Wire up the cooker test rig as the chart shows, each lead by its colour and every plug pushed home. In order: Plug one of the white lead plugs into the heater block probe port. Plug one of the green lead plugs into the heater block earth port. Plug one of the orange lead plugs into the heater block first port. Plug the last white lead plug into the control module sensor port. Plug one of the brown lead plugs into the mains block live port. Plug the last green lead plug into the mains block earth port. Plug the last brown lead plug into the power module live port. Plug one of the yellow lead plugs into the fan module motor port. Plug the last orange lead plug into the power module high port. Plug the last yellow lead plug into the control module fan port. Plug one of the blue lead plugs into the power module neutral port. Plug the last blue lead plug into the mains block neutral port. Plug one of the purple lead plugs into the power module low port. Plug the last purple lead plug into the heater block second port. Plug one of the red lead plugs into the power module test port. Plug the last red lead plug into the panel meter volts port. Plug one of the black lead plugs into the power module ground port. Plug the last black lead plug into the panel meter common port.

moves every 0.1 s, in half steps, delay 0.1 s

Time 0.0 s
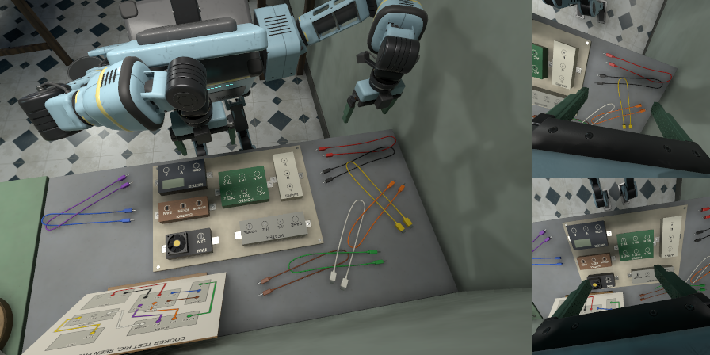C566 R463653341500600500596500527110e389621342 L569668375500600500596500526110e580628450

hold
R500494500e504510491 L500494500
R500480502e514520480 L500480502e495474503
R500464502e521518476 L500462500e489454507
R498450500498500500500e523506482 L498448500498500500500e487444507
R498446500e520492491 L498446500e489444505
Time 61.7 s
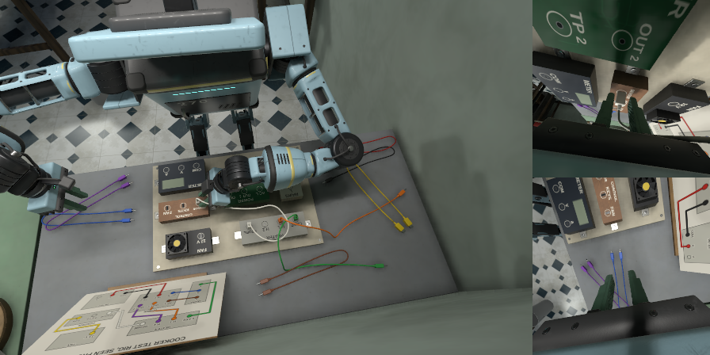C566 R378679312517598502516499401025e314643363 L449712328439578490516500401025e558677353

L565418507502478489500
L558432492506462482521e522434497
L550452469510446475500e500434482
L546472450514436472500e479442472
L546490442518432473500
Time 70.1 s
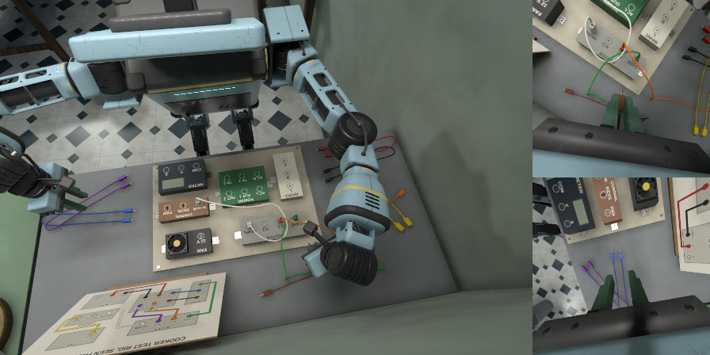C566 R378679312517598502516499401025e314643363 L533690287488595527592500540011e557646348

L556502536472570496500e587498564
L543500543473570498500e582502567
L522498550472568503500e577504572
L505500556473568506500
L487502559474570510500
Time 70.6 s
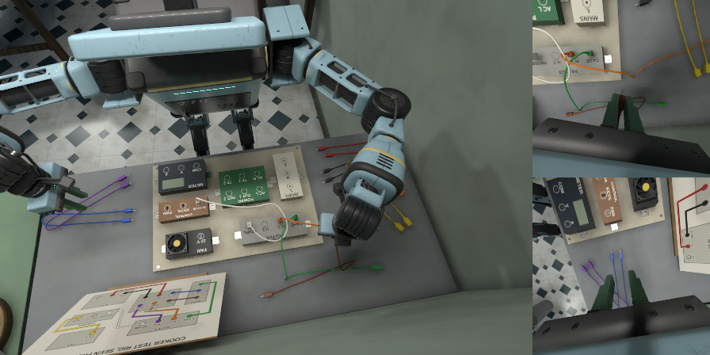C566 R378679312517598502516500401025e314643363 L544690298500600503597500477011e579647367

L472500556477570514500
L464500556479568517500
L460498557480568519500
L457498560481568523500
L456498564486570526500
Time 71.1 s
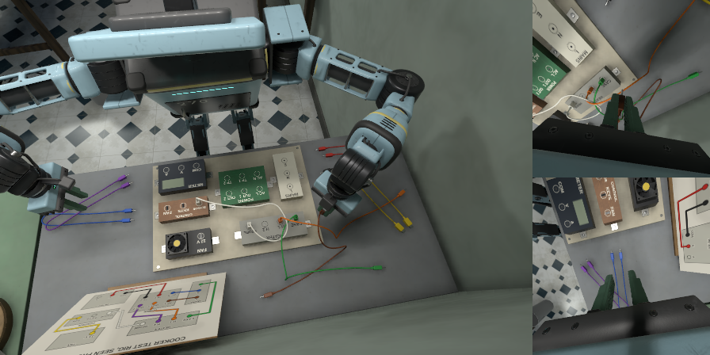C566 R378679312517598502516499401025e314643363 L536690314483597486563500423011e590651385

L454498566488570528500
L453500569492570529500
L452504575497570530500
L455514577499570529500
L462538567501568531500
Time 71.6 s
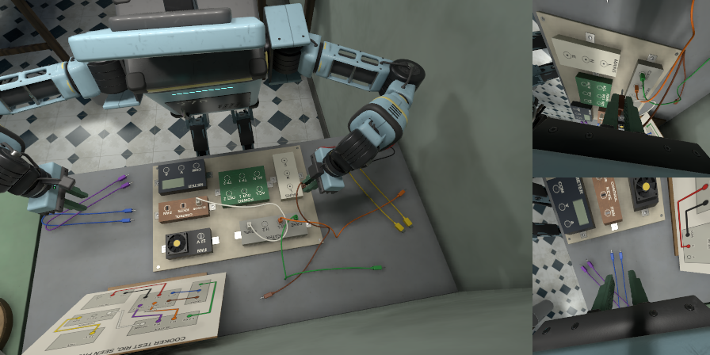C566 R378679312517598502516499401025e314643363 L524690333453588499503501400011e594656396

L471564552505564528500e497528495
L485580530506544517500
L494580510502520508500
L500566502
L502546501
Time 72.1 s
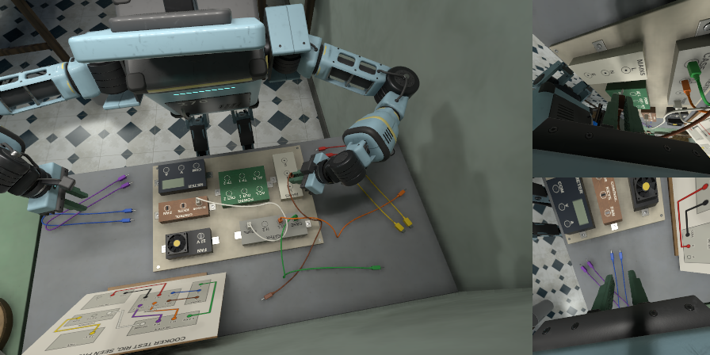C566 R378679312517598502516499401025e314643363 L519708342442578522464500407011e593664394

L500522502
L500508500
hold
hold
hold
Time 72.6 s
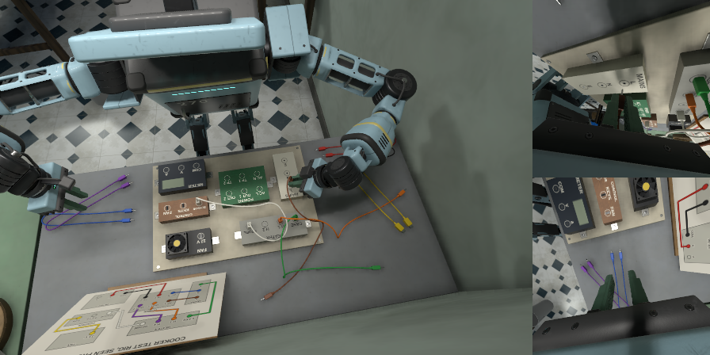C566 R378679312517598502516499401025e314643363 L519712342442579522465500406011e593664395

L500502498
L500506498
L500510498
L500510498
L500510500
L500510500
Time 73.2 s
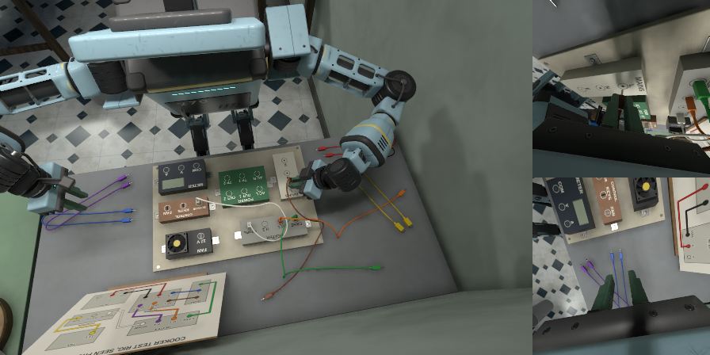C566 R378679312517598502516499401025e314643363 L519714342442579522465500406011e592665394

L500510500
L500508500
L500508500
L500510500
L500512500
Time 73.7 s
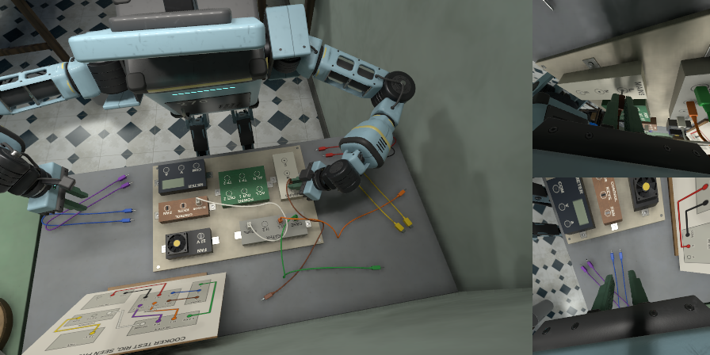C566 R378679312517598502516499401025e314643363 L519716342442579522465500406011e592666394

L500514500
L500514500
L500514500
L500516500
L500518500
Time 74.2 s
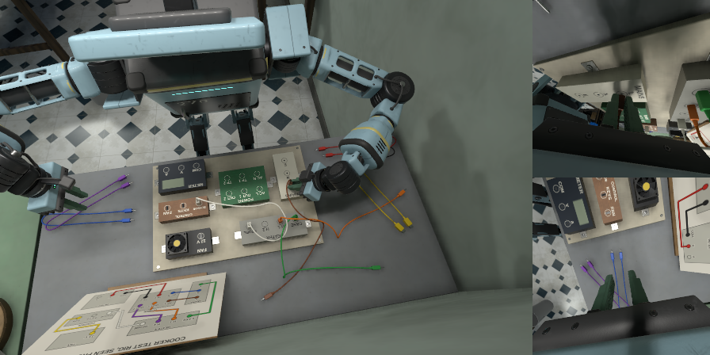C566 R378679312517598502516499401025e314643363 L519718342442578522465500406011e592667394

L498522500501498498500
L498520500
L500522500
L500500500500500500500
L500500500500500498500
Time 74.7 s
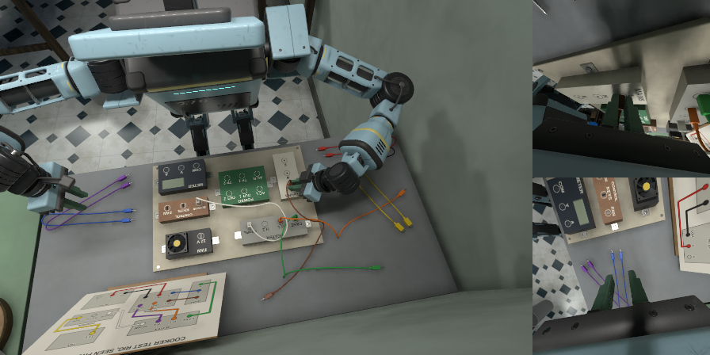C566 R378679312517598502516499401025e314643363 L519719342441578522465500406011e592667394

hold
hold
hold
hold
L498500500500500500514
hold
